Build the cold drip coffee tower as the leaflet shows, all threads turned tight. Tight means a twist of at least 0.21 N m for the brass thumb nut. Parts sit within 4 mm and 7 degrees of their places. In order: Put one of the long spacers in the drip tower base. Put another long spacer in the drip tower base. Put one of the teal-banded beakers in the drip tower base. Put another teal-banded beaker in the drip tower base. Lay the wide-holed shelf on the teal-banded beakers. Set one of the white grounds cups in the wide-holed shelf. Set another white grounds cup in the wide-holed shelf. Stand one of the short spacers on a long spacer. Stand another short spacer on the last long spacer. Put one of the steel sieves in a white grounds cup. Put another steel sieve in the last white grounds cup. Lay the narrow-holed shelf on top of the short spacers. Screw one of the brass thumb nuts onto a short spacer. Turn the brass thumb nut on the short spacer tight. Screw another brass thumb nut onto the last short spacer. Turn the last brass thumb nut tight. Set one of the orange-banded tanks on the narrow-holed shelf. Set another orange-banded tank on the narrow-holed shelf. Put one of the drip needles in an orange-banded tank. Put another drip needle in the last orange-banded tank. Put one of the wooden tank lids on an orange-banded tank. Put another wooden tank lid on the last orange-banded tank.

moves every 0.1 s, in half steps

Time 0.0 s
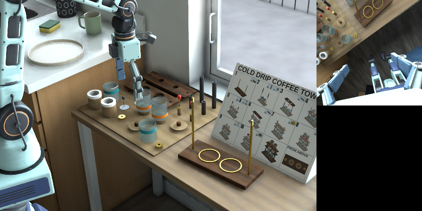C532 R466700598500600500541500409138e404593547

hold
B502502502
B507506506
B514511512
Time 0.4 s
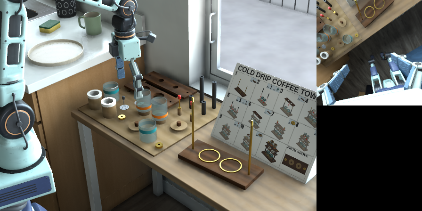C532 R466700601500600500542500409138e404593549

B520517518
B526523523
B531528527
B535532531
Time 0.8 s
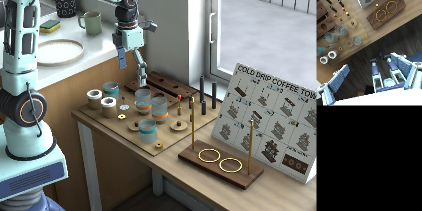C532 R467700622500600500549500413138e409593563

B538534534
B540536536
B541537537
B541537536
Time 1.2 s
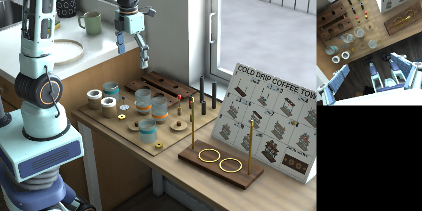C532 R465700653500600500558500419138e414593588

B539535535
B537533534
B533530530
B529526526
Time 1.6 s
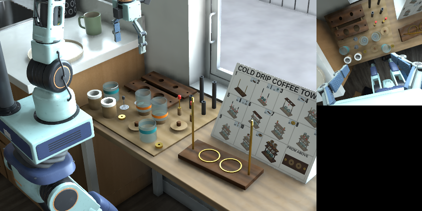C532 R461700680500600500566500425138e416593612

B524521521
B518515516
B511509510
B505504505
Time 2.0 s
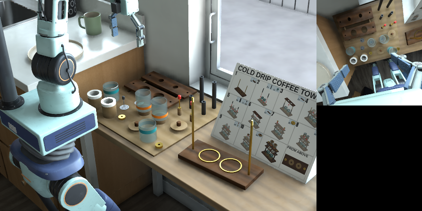C532 R458700692500600500569499428138e417593623

hold
hold
hold
hold
E499500
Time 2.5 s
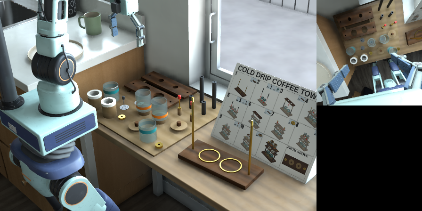C532 R458700692500600500569500428138e417593623

E486500
E466500
E451500
E455500
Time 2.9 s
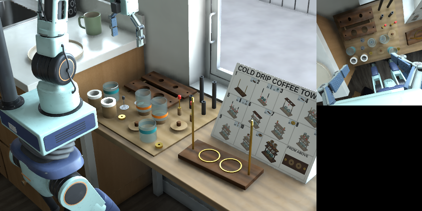C532 R458700692500600500569500428138e417593624

hold
hold
hold
hold
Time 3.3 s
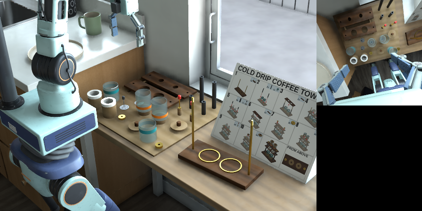C532 R458700692500600500569500428138e417593624

hold
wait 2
R520510501500500500494
R544520502501500498480
R573532505503500497500
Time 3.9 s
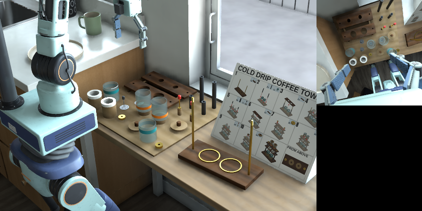C532 R463702692501600500569500428128e419594626

R590538506503500497477
R600542507504500495500
R602544508504500495479
R602544508504500495500
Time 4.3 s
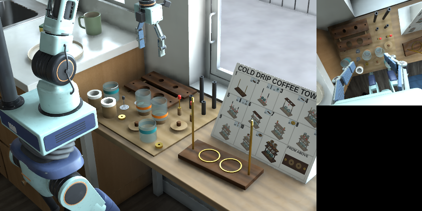C532 R484711693503600502569500428099e430599635

R600544507505500497479
R600544507507500495500
R601544505505500494479
R600542507505500494500
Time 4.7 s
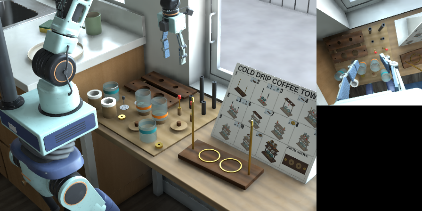C532 R506721695505600505569500428072e444608642

R602544508505500494479
R602544508
R599544508504500495481
R595546507505500494500
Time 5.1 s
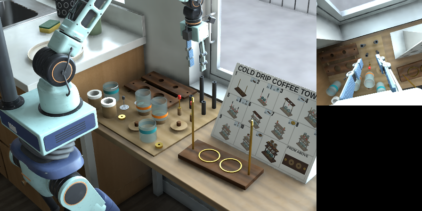C532 R528731696507599507569500428046e459620647

R586546505505500494491
R562542506
R536532506
R516520503
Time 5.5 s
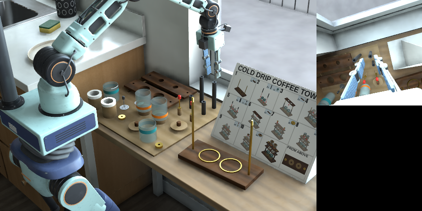C532 R542740697509599509569500428037e468632649

R506512502
R503508503
R500504503501500498500
R500502500
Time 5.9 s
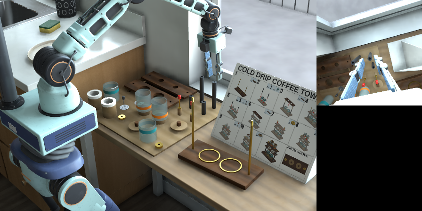C532 R543742697510599509569500428037e469633649

hold
hold
hold
hold
R500522500
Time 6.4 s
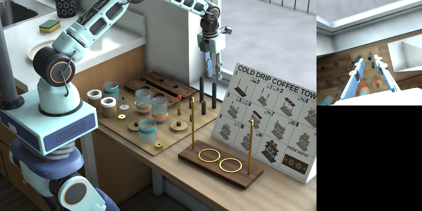C532 R543742697510599510569500428037e469633649

R500542500
R501548498
R501538498
R500526500
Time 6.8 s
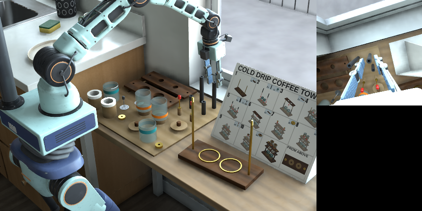C532 R543751697510599510569500428037e471638650

R500514500
hold
R500502500
R500500500500500500471
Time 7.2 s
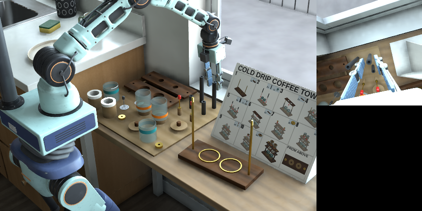C532 R543753697510599510569500428037e472638650

hold
R500500500
hold
hold
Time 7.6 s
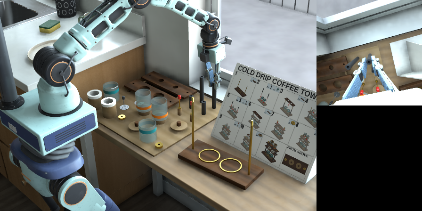C532 R543753697510599510569500428017e472639650

hold
hold
hold
R500480500
R500460500
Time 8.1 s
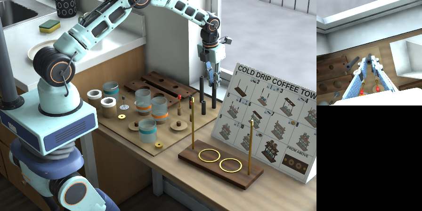C532 R543751697510599510569500428017e471638650

R500444500
R501440498
R502432491
R502426481
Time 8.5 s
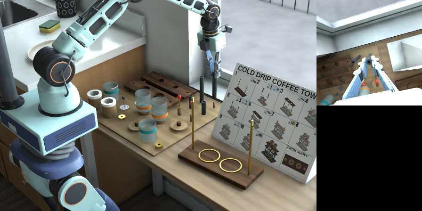C532 R543738696510599510569500428017e468631648

R505418471
R506414464
R508410458500502500500
R508406455
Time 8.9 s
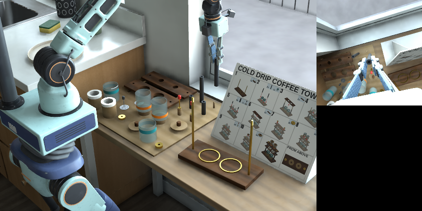C532 R545719689510599510569500428017e464622641

R508404452
R507404454499502502500
R509404454
R508406452
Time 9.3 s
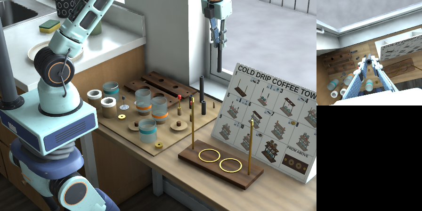C532 R546698678510599510568500427017e460615634

R511418442
R513432430500502500500
R515462415500504500500
R518488401
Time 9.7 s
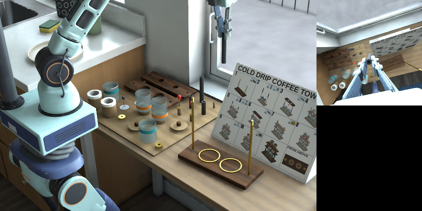C532 R549683663511599510567500426017e458611627

R519502394499502502500
R520504393499504502500
R520502393
R517502393498502499500
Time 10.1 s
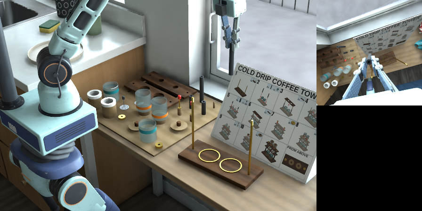C532 R553684639510599509566500424017e459609618

R518502396498504499500
R518502396
R519504394500502500500
R520502393500504500500
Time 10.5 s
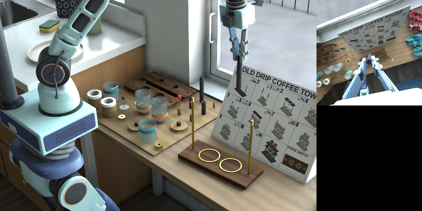C532 R557684616511599509564500423017e461610610

R519502394
R518504396498502499500
R518508399498504499500
R515512412
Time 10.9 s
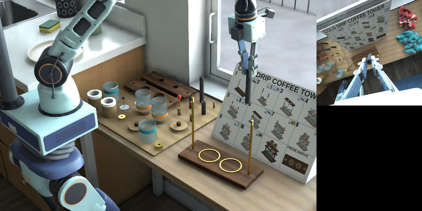C532 R561685593511599508562500422017e466614601

R510516436
R506518461
R505514481
R503512493
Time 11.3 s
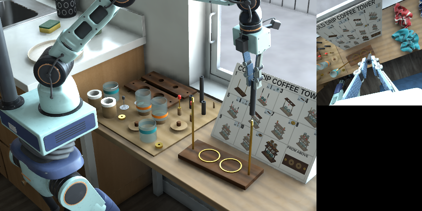C532 R562689583511599508562500421017e469617597

R501508498
R498504499
hold
R500500500
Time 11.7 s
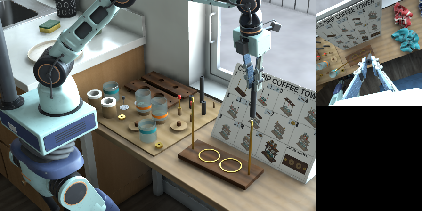C532 R562690583511599508562499421017e469617597

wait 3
R500502500
R500508500
R499512502
R499512502
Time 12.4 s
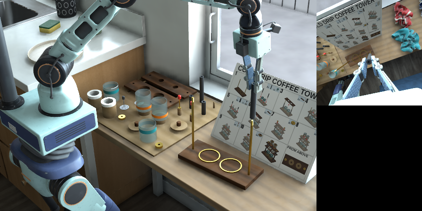C532 R562692583511599508562499421017e469617597

R500510500
R500510500
R500510500
R500510500
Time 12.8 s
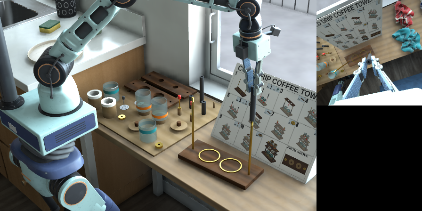C532 R562694583511599508562499421017e469617597

R500512500
hold
hold
hold
hold
